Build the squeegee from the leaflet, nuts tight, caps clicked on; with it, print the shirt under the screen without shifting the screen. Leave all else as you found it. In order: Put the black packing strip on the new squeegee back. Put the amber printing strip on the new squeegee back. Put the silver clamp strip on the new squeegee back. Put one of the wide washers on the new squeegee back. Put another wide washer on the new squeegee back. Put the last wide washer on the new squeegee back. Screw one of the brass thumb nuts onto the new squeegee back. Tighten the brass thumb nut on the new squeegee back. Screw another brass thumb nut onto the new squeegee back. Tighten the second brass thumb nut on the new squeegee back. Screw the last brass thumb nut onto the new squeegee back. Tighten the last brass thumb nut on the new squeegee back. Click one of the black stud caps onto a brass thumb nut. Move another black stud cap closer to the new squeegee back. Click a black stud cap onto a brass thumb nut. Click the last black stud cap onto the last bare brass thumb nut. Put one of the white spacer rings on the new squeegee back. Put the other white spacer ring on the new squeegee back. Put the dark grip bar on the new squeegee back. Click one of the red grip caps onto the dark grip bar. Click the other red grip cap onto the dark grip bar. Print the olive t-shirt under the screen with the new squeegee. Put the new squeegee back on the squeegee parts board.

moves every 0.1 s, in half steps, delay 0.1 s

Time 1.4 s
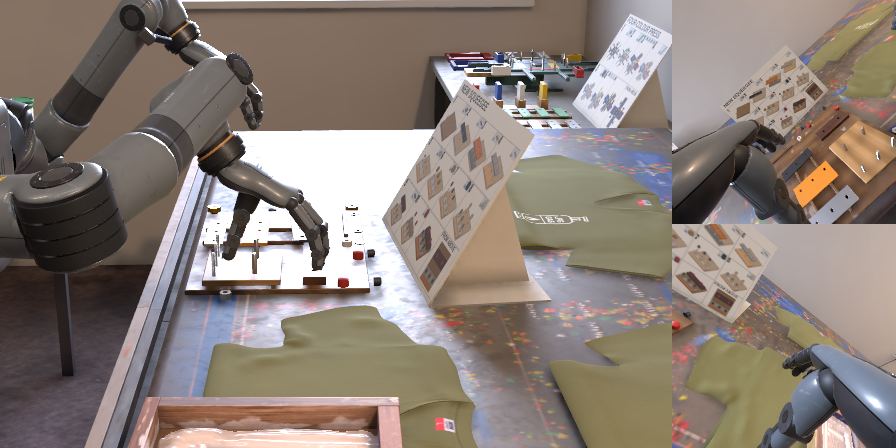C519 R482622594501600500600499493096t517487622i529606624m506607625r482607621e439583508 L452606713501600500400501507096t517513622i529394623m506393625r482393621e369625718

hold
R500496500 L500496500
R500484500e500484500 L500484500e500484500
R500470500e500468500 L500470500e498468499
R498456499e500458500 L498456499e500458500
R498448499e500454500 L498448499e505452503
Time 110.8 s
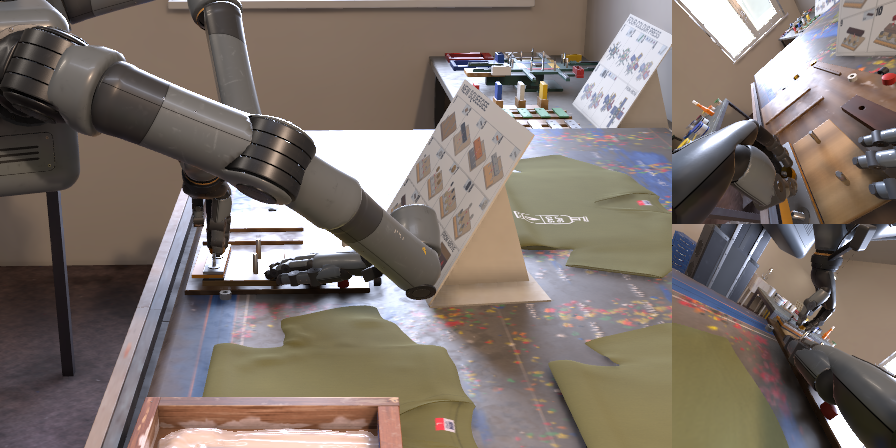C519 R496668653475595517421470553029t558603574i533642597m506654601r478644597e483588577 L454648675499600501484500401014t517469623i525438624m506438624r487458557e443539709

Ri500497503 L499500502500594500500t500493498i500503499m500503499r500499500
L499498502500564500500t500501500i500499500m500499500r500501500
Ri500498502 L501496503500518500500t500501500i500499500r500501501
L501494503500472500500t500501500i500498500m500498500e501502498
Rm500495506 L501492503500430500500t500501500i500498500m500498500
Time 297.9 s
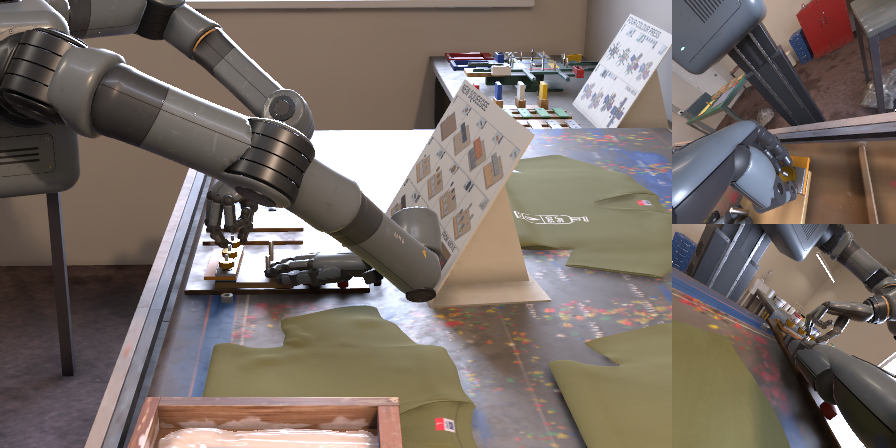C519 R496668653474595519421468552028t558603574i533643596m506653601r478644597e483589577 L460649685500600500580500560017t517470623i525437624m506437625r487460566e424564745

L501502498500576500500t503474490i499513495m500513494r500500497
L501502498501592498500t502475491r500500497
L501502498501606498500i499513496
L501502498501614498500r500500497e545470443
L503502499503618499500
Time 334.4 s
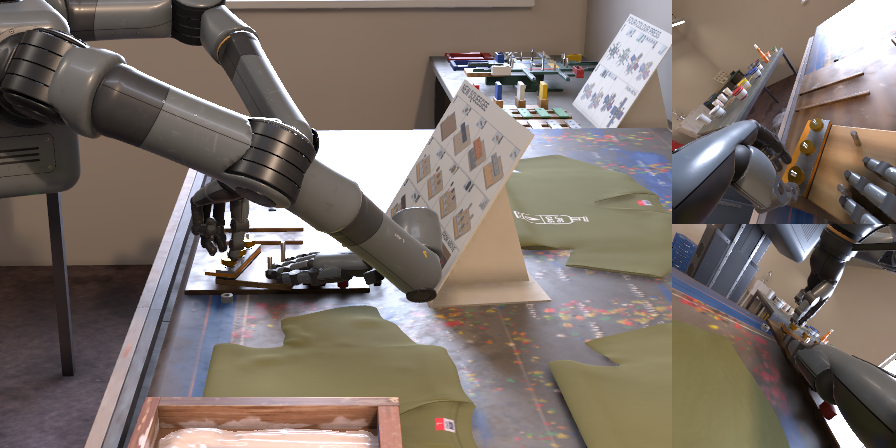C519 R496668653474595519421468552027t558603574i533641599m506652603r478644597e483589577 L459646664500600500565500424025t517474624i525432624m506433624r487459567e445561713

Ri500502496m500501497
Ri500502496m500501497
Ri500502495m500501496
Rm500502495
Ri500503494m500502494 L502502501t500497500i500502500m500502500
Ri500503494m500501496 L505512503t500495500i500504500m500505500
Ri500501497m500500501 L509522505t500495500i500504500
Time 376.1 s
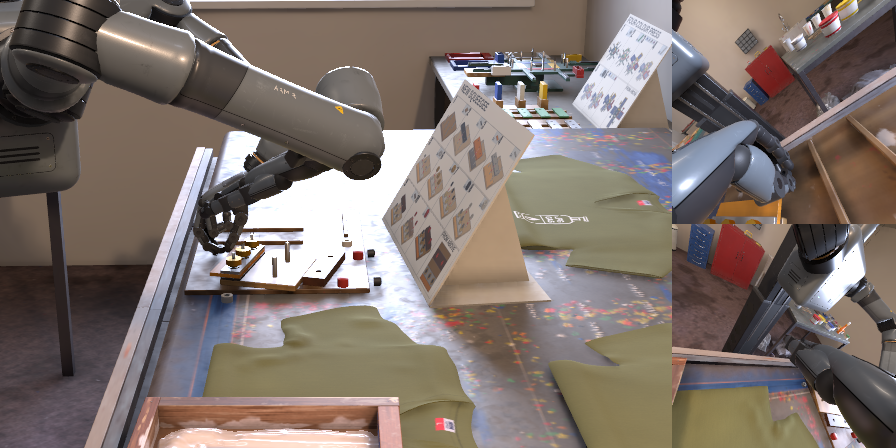C519 R482615581497600504421496561028t558603574i533643596m506653601r478645597e437540524 L454656695495600496598506518006t517465623i524442625m506442624r486457556e424567744

hold
hold
Lt500496499i500502499m500501500
Lt500499500i500501500
Lt500501500i500499500m500499500
Lt500502500i500499500m500499500
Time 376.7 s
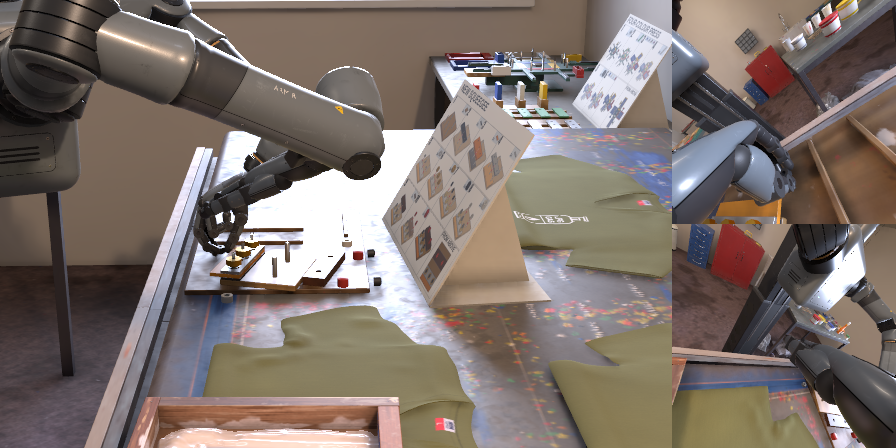C519 R482615581497600504421496561028t558603574i533643596m506653601r478645597e437540524 L454656695495600496598506518007t517465623i525442625m506441624r486457556e424567744

Lt500502500i500498500m500498500
Lt500503500i500498500m500497500
Lt500506500i501494500m500494500r500501502
Lt500507500r500502505
Lt500507500m500497500r500503506
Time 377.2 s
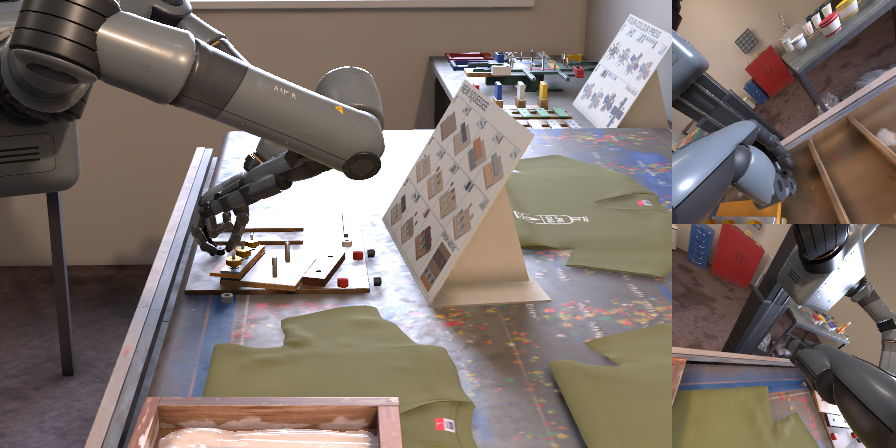C519 R482615581497600504421496561028t558603574i533643596m506653601r478645597e437540524 L454656695495600496598506518018t517470623i525436625m506435624r487458558e424567744

Lr500502507
Lt500504501r500501505
Lr500500504
hold
hold
L499498502
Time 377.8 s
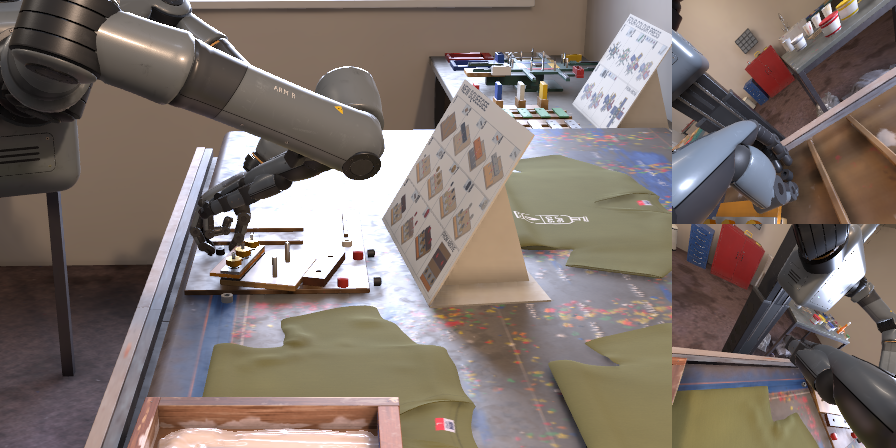C519 R482615581497600504421496561028t558603574i533643596m506653601r478645597e437540524 L454656695495600496598506518022t517473624i525435625m506434624r487460566e424567745

L499492502t500501500
L500478500t500499500
L500466500t500498500
L500472500t500498500
L500484500t500498500
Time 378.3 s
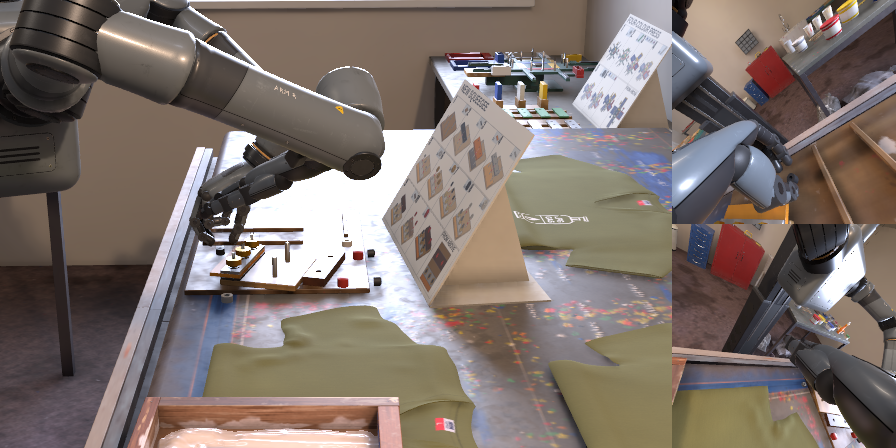C519 R482615581497600504421496561028t558603574i533643596m506653601r478645597e437540524 L454650696495600497598505518022t517473624i525435625m506434624r487460566e423564746

L500494500499498502500
hold
L500500500
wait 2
Lt500504501i501494502m500504498
Lt500517502i502481503m500515486
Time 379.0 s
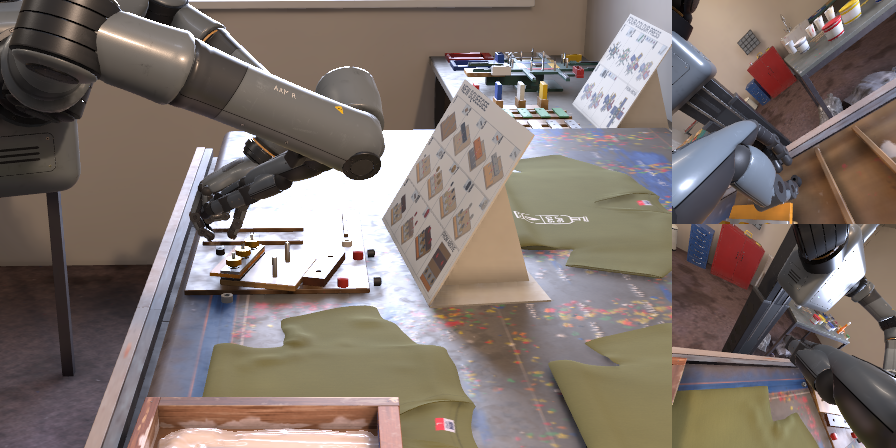C519 R482615581497600504421496561028t558603574i533643596m506653601r478645597e437540524 L454649696494600496598506519022t517472624i525433625m506435624r487460566e423564746

Lt500531501i503470501m500522468
Lt500534497i503468497m500517458
Lt500526496i502478496
hold
Lm500500495
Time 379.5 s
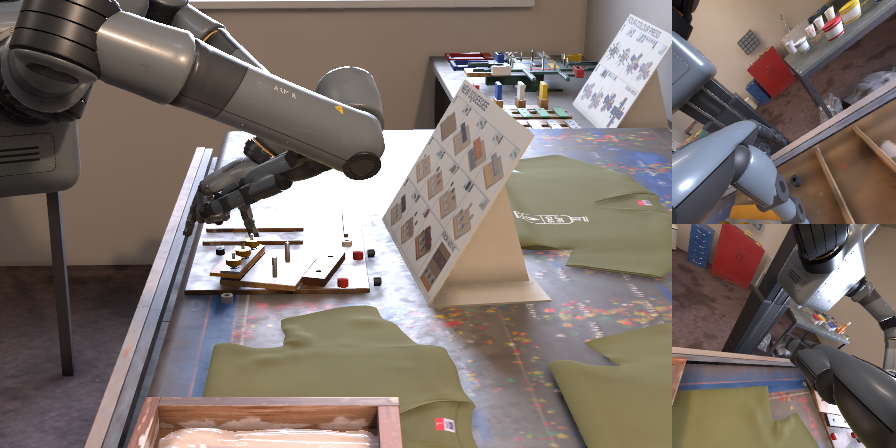C519 R482615581497600504421496561028t558603574i533643596m506653601r478645597e437540524 L454650696494600496598506519068t517511622i529395624m506457579r487460566e423564746

Lm500499496
Lt500497501i500503501
L498498499502504496500t500490502i499508502
L495496497504512493500t500485501i499511501
L490490492510528482500t500490500i499512500
